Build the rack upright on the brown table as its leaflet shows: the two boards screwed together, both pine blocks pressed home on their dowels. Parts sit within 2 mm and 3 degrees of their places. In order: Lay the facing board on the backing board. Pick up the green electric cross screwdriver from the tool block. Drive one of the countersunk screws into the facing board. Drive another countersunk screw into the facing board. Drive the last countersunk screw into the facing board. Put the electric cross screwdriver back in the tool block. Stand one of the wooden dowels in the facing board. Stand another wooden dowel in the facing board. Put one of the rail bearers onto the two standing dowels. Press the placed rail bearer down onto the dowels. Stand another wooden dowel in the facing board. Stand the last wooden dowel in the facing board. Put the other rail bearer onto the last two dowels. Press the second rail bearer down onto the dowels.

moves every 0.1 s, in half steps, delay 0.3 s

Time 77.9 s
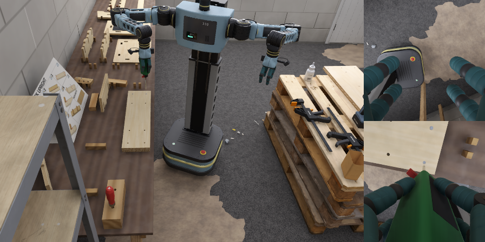C540 R454726631500600500472500596018t519483630i519517630m481517630r481482630e410676691 L617708587500600499452499412054t519535631i519465631m481465631r481535631e657671646

B551510477
B556512475
B560512473
B562513473
B562513473
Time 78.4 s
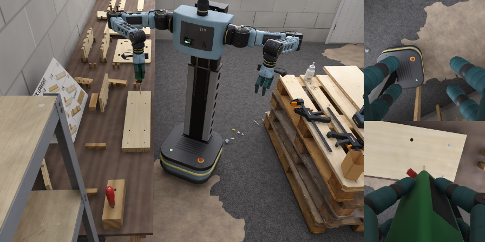C540 R445726613500600500479500598018t519483630i519517630m481517630r481482630e406676676 L605708558500600500446500416054t519535631i519465631m481465631r481535631e649671613

B562513473
B560512473
B556511475
B551510477
B545509480
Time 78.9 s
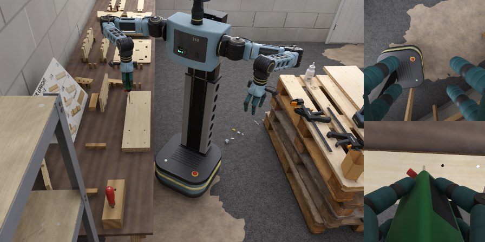C540 R432726589500600500489500599018t519483630i519517630m481517630r481482630e399676657 L585709519500600500438500421054t519535631i519465631m481465631r481535631e635671570

B538508483
B530507486
B522505490
B513503494
hold
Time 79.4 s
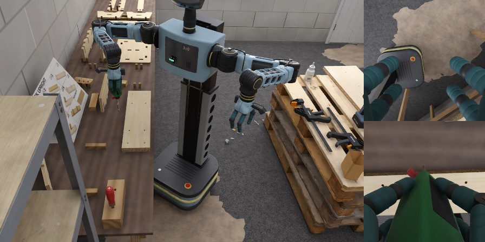C540 R420726574500600501496499600018t519483630i519517630m481517630r481482630e393676645 L568709492500600500432500426054t519535631i519465631m481465631r481535631e622671541

hold
hold
hold
hold
R499474498
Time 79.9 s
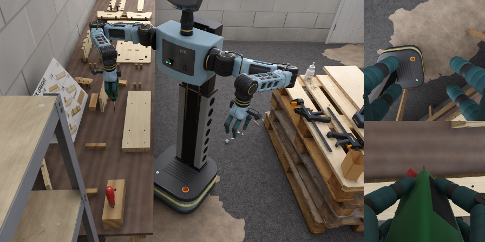C540 R418726571500600500498500600018t519483630i519517630m481517630r481482630e392676643 L565708487500600500431500427054t519535631i519465631m481465631r481535631e620671537

R498446504
R493414517
R479404534
R457418561
R438444586
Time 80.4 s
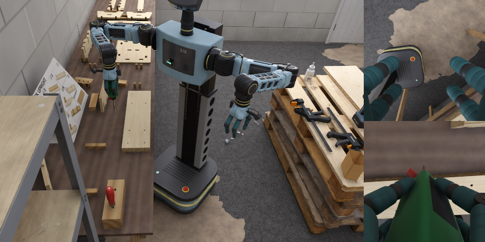C540 R418721571500600500498500600018t519483630i519517630m481517630r481482630e392675643 L564709487500600500431500427054t519535631i519465631m481465631r481535631e620671537

R426470604
R420486613
R419494614
R419496614
R420496613e572496584
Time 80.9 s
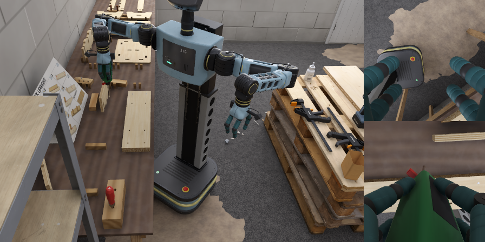C540 R407708586500600500498500600018t519483630i519517630m481517630r481482630e400671663 L564708487500600500431500427054t519535631i519465631m481465631r481535631e620671537

R419496612e569502572
R420498613
R419498614
R419500614
R420504613
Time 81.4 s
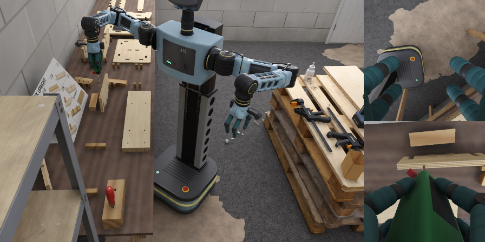C540 R389707610501600500498500600018t519483630i519517630m481517630r481482630e415669681 L564708487500600500431500427054t519535631i519465631m481465631r481535631e620671536

R422512612e535500522
R421522611e526502516
R422532609e517504510
R425542605e509504506
R428554603
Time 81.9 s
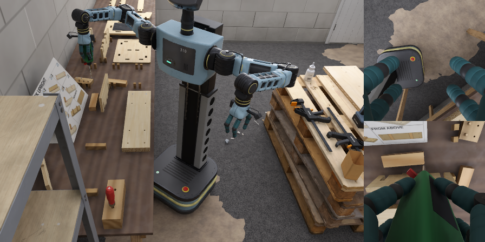C540 R370709636501600499498501600018t519483630i519517630m481517630r481482630e424669688 L564708487500600500431500427054t519535631i519465631m481465631r481535631e620672536

R430560599
R433562597
R438558589
R451548573
R464536554
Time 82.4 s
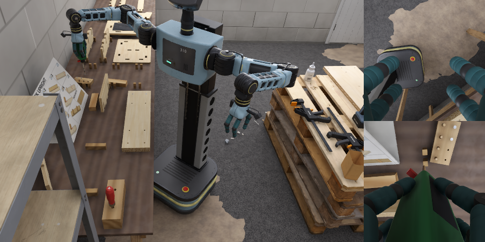C540 R355720656501600499498501600018t519483630i519517630m481517630r481482630e424669687 L564708487500600500431500427054t519535631i519465631m481465631r481535631e620671537

R481518532
hold
hold
hold
hold
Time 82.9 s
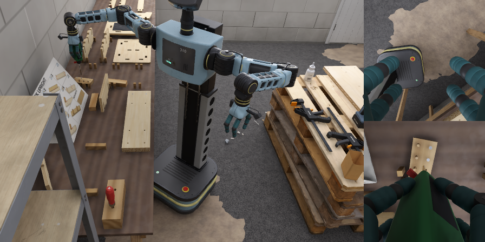C540 R346729668501600500498500600018t519483630i519517630m481517630r481482630e420670685 L564708487500600500431500427054t519535631i519465631m481465631r481535631e620671537

hold
hold
hold
R504496499
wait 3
R496508505e496510498
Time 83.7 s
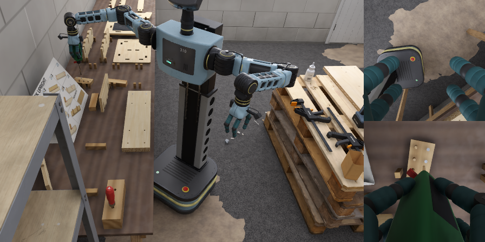C540 R346729669500600500498500600018t519483630i519517630m481517630r481482630e421670686 L564708487500600500431500427054t519535631i519465631m481465631r481535631e620671536

R491520508
R493526507
R496524505
R501520502
R502516499
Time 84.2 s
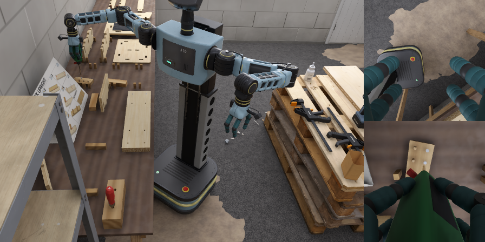C540 R345732670500600500498500600018t519483630i519517630m481517630r481482630e420671685 L564708487500600500431500427054t519535631i519465631m481465631r481535631e620671536

R502510499
R502506499
hold
hold
hold
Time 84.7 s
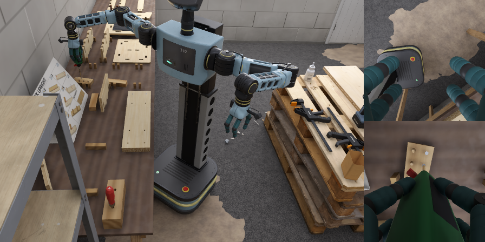C540 R345735670500600500498500600018t520483630i519517630m481517630r481482630e419671684 L565708487500600500431500427054t519535631i519465631m481465631r481535631e620671536

hold
hold
hold
hold
hold
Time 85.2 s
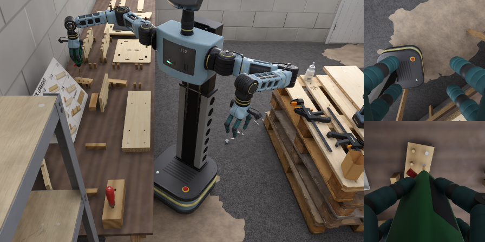C540 R345735670500600500498500600018t520483630i519517630m481517630r481482630e419671685 L565708487500600500431500427054t519535631i519465631m481465631r481535631e620671536

hold
hold
hold
hold
hold
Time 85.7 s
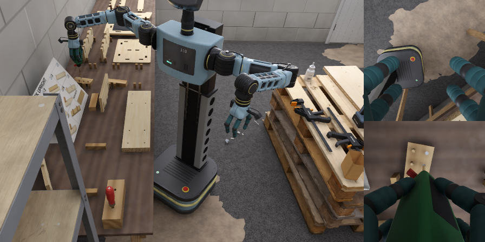C540 R345735670500600500498500600018t520483630i519517630m481517630r481482630e419671685 L565708487500600500431500427054t519535631i519465631m481465631r481535631e620671536

hold
hold
hold
hold
hold
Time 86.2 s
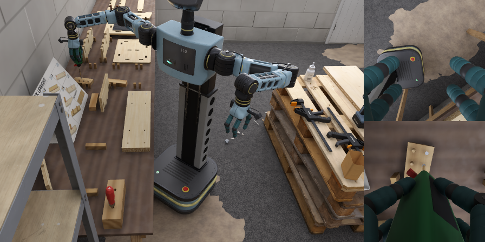C540 R345735670500600500498500600018t520483630i519517630m481517630r481482630e419671685 L565708487500600500431500427054t519535631i519465631m481465631r481535631e620671536

hold
hold
hold
R501482502
R502462499
